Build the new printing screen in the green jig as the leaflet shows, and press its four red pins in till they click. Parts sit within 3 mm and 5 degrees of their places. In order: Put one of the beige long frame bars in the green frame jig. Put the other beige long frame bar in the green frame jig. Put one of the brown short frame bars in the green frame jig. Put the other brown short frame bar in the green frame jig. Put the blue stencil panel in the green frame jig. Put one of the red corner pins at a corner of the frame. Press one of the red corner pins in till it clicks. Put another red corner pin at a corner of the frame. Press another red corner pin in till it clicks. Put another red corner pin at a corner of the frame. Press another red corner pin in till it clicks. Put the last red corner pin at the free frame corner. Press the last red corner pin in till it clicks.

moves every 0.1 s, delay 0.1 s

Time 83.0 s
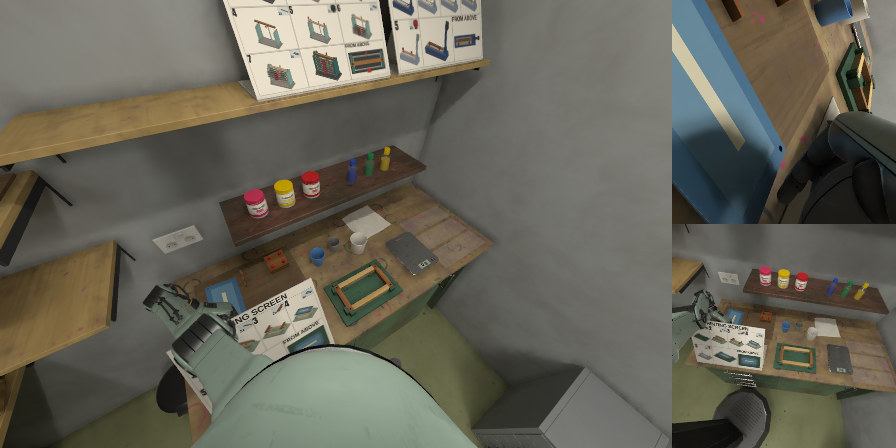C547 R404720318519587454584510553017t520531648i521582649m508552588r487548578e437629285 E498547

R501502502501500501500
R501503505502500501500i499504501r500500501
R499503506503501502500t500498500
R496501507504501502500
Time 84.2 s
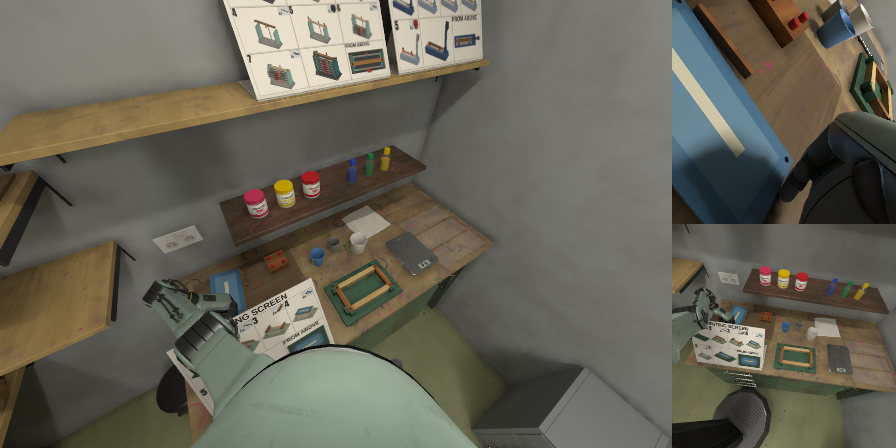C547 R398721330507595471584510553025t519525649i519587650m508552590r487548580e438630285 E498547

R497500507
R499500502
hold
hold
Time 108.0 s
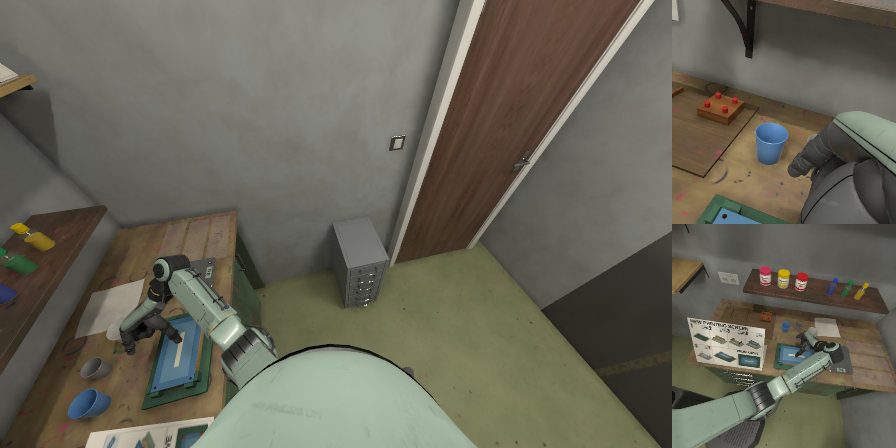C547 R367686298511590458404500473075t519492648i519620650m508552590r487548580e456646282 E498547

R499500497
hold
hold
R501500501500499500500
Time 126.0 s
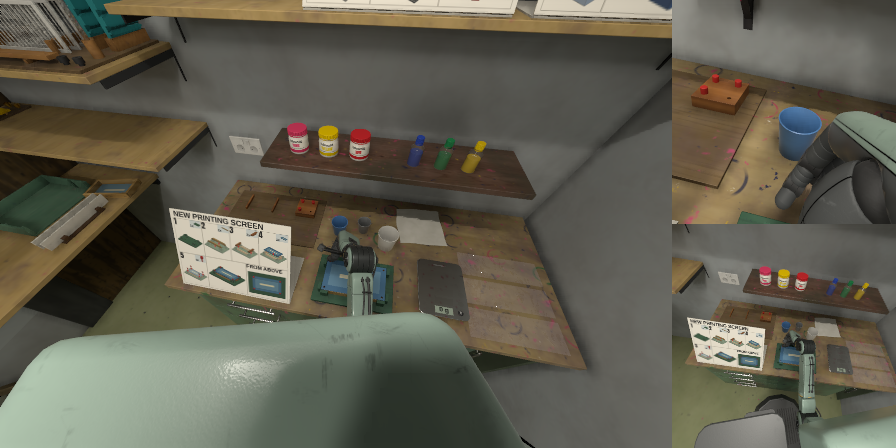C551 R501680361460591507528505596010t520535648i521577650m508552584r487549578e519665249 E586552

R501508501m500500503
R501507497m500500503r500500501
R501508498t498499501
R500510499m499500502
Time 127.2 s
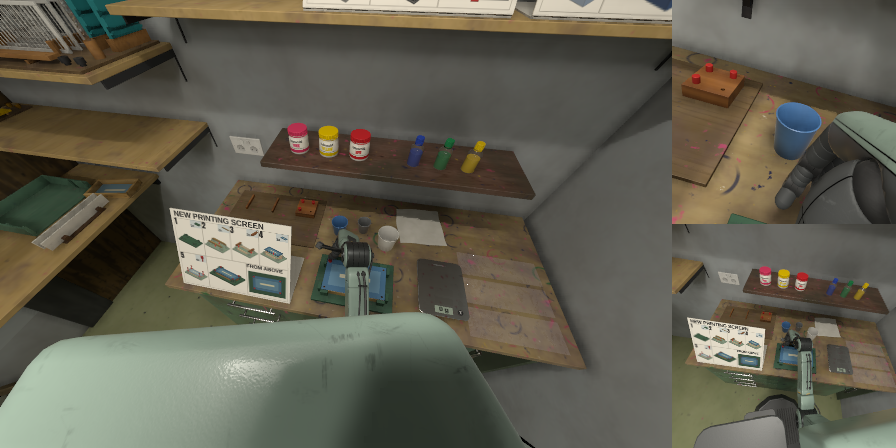C551 R502684364464593506528505596009t524536649i521577650m508552589r487549580e519665251 E586552

Rt489495500
R499509499
R498503500t488495500
R498496501t488494500
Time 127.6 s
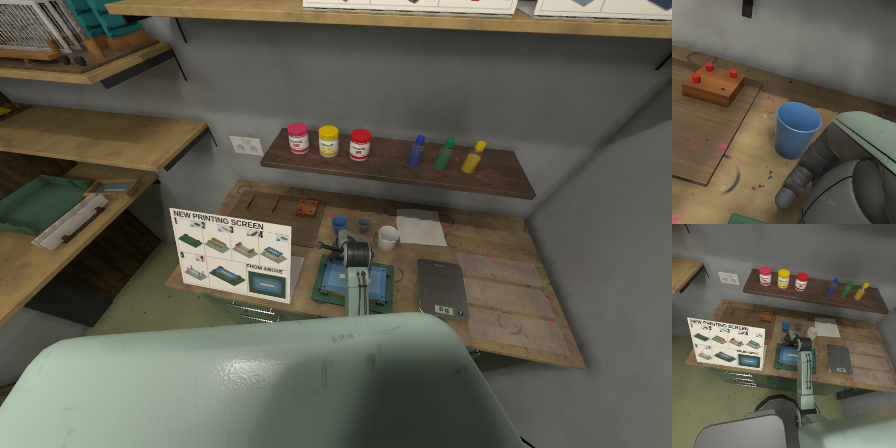C551 R502683363464593506529505596009t522536648i521577650m508552589r487549580e519665251 E586552

R500491500
R498487503t499499500
R495486510501501501500t506503500
R490490522501502501500t508503500
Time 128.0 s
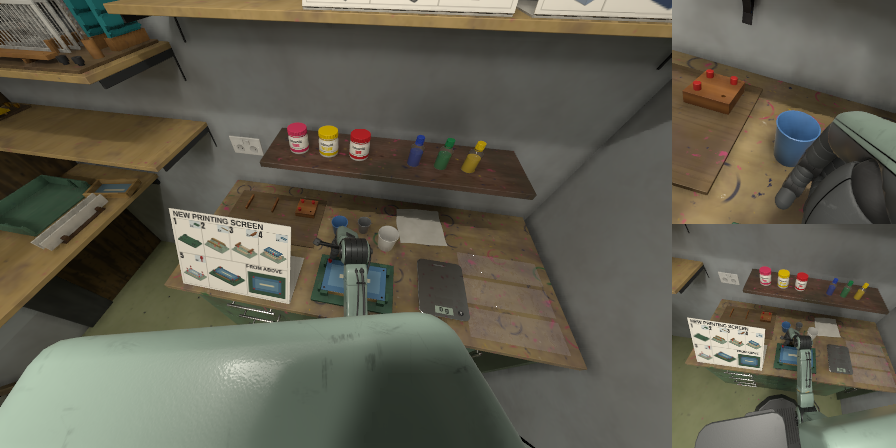C551 R501679365464593507529504596014t512531649i521577650m508552589r487549580e518664253 E586552

R484497536501502501500t506503500
R480501543501502502500
R478502543500502502500
R477502542501502501500
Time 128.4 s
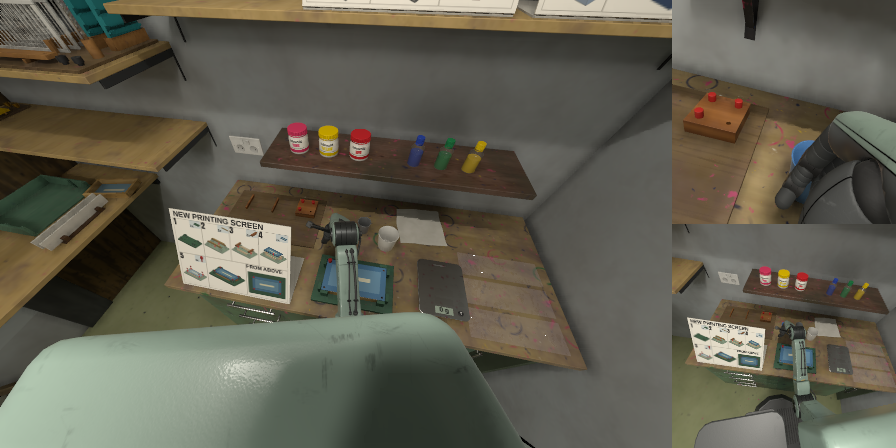C551 R493678380462592508532505595011t519534649i521577650m508552589r487549580e516661264 E586552

R476502542501502501500
R476502541501503502500
R475502541501503502500
R475503541502503501500
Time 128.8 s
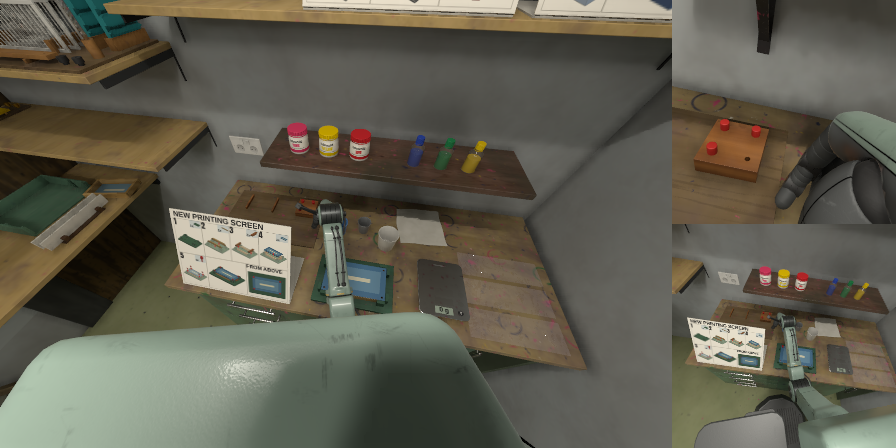C551 R482679398460591509534506594011t519535649i521577650m508552589r487549580e512654280 E586552

R474502540502503502500
R473502539502503503500
R473503539502503503500
R476505534501503503500
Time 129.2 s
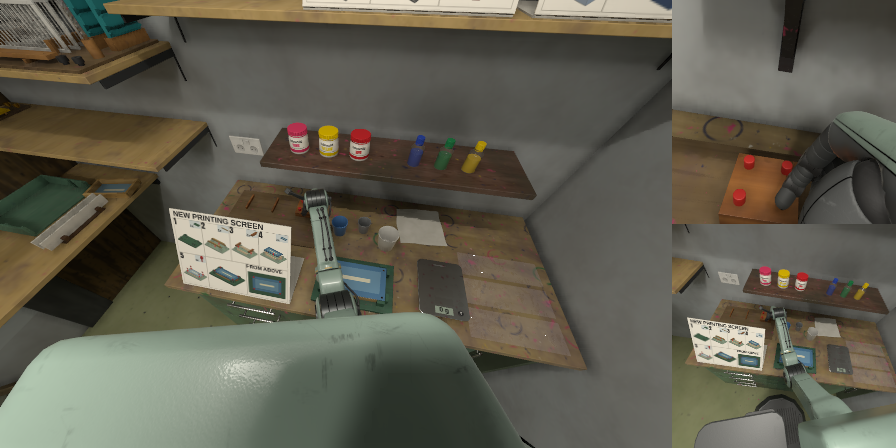C551 R470680416458590511538506592011t519535649i521577650m508552589r487549580e506644295 E586552

R482507525501503503500
R490506514
R496503504501502501500
R500500500
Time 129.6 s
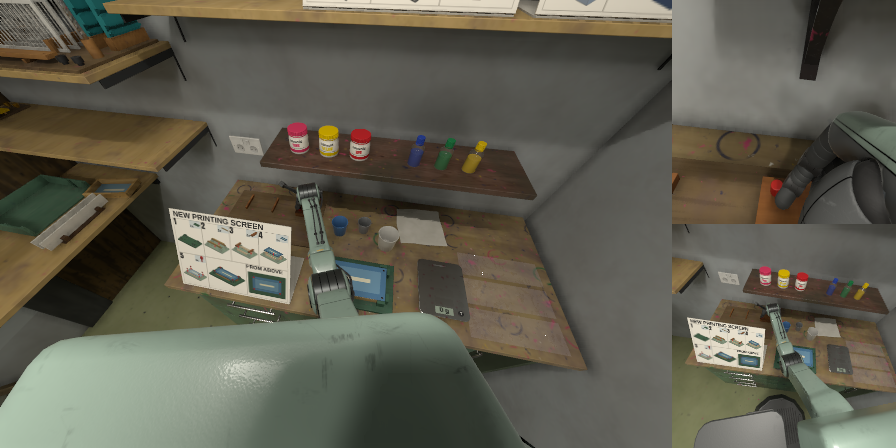C551 R463683425455588513540507591011t519535649i521577650m508552589r487549580e501635304 E586552

R501500499501500500500
R500500500
hold
hold
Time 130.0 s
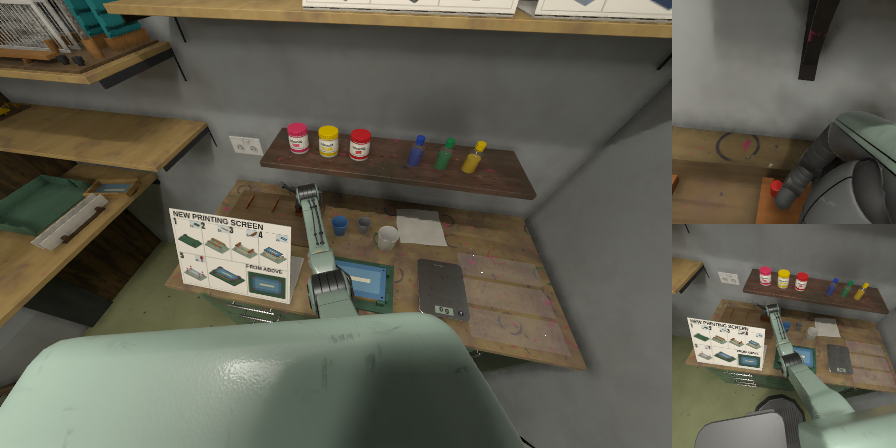C551 R463683425455588514541507591011t519535649i521577650m508552589r487549580e501635305 E586552

R499507500
R499515500
R499515500
R500510500
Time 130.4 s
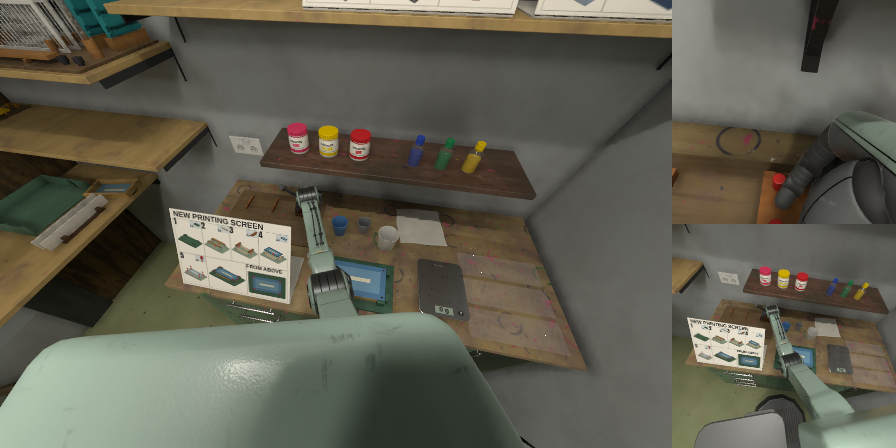C551 R462686425455588514540507591011t519535649i521577650m508552589r487549580e501635305 E586552

R500505500
hold
hold
hold
Rt500503500i500499500
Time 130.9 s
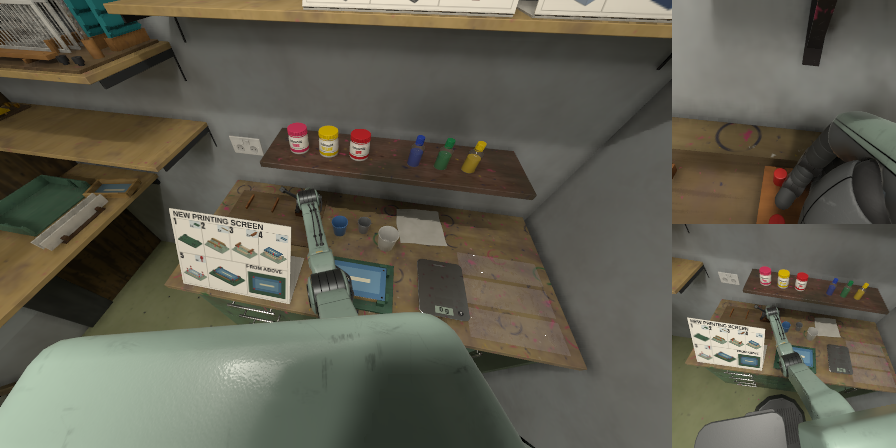C551 R462689426455588514541506591011t519535649i521577650m508552589r487549580e501635305 E586552

Rt500504500i500497500
Rt500504500
Rt500504500
Rt500504500i500497500
Rt500504500
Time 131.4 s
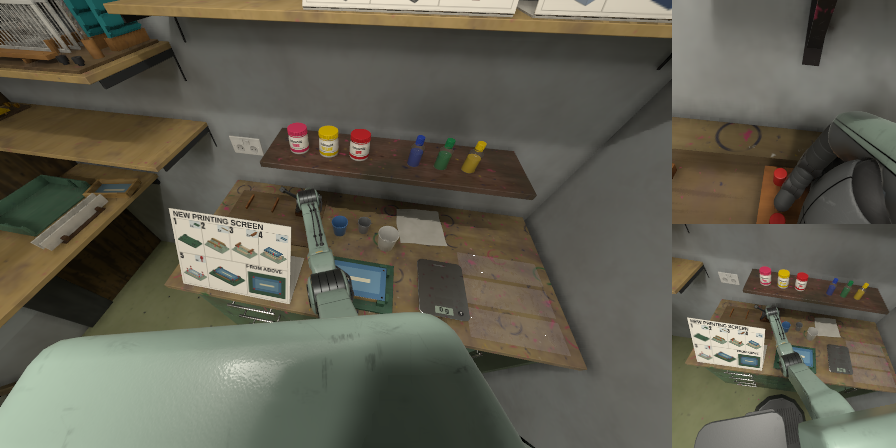C551 R462689426455588514541506591005t519539649i521575650m508552589r487549580e501635305 E586552

Rt500504500i500497501
Rt500499500i500497501
Ri500496500
Rt500504499i500497499
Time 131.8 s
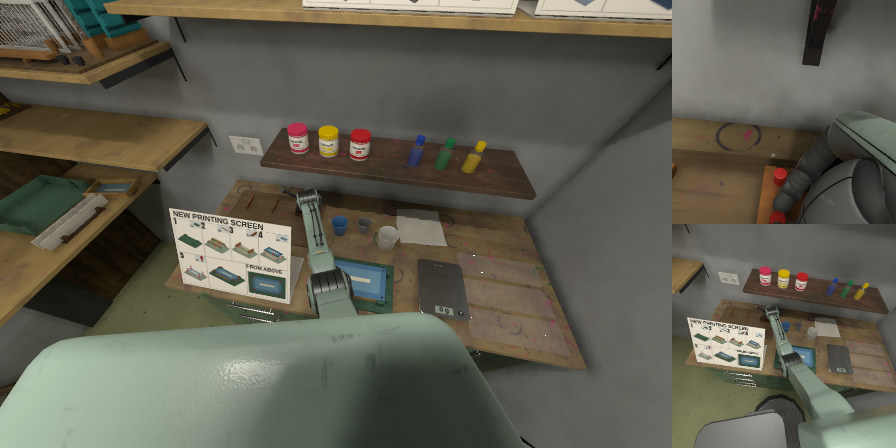C551 R462689426455588514541506591002t519541649i521572651m507552589r487549580e501635305 E586552

Rt501512497i501492497m500500497r500500497
Rt502518495i502488496m501500496r500500496
R500498500i502487495
R500494500t501517495i502486495m500500496r500500497
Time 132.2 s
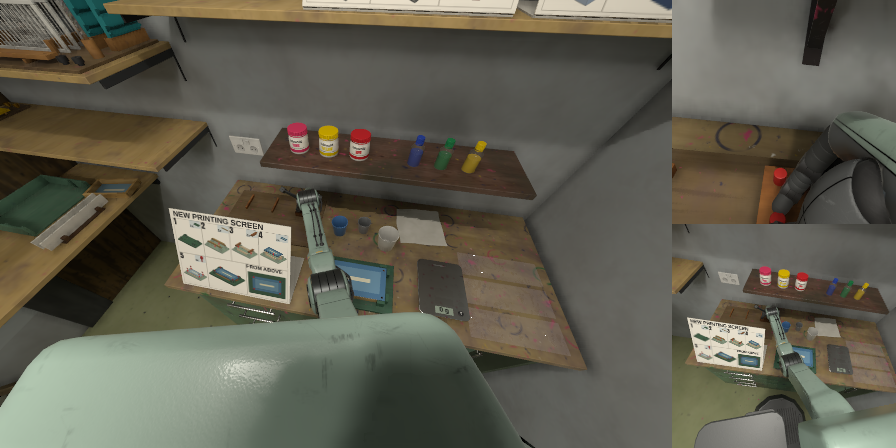C551 R462689426455588514541507591000t520542649i521570650m508552587r487549578e501635305 E586552

R500489500m500500496r500500497
R500484500t502516495m500500496r500500497
R503482495m500500496r500500497
R507481486500499500500m500500496r500501497
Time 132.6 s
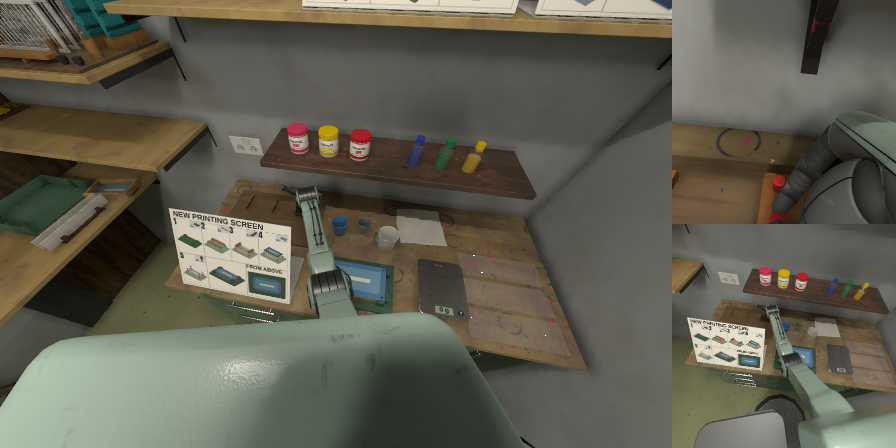C551 R462684425455588514541506591000t519543649i521570650m508552582r487549574e501635305 E586552

R511484475499498499500
R514487467498497499500m500500497r500501497
R517490461
R519491457499498500500m500501498r500501497
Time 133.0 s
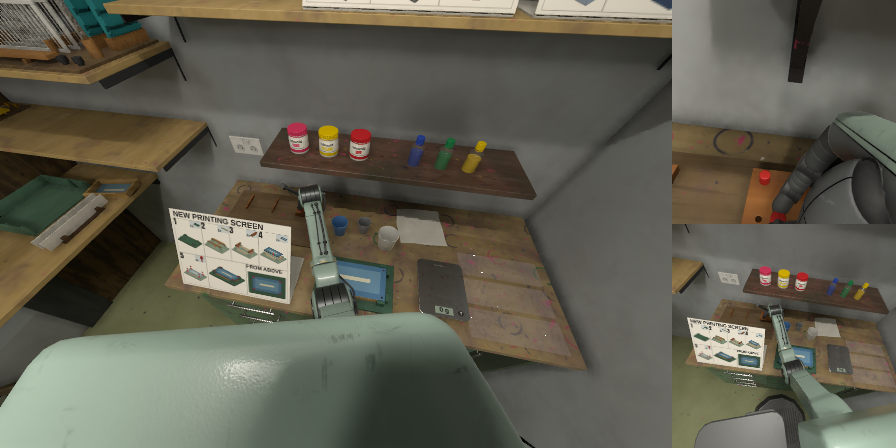C551 R466678418455589513539506592000t519543649i521570650m508552579r487550571e504642297 E586552

R519493453498497500500
R519495451
R518496450498498500500
R518497450499497500500
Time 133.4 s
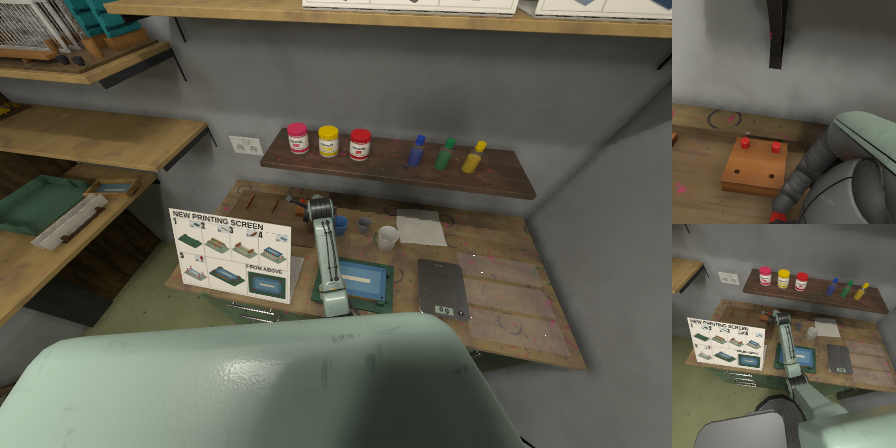C551 R475673396455589511537507593000t519543649i521570650m508553577r487551568e509654281 E586552

R517498450
R516500449499498500500
R516501449499498500500
R515502449499497500500
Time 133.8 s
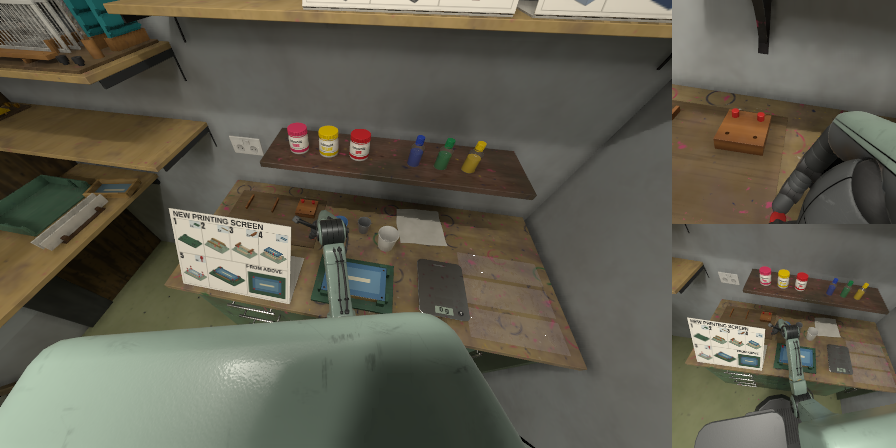C551 R483672374455589510534507594000t519543649i521570650m508553577r487551568e514661263 E586552

R514503449
R514504449500498500500
R513505449500498501500
R511507453500498501500
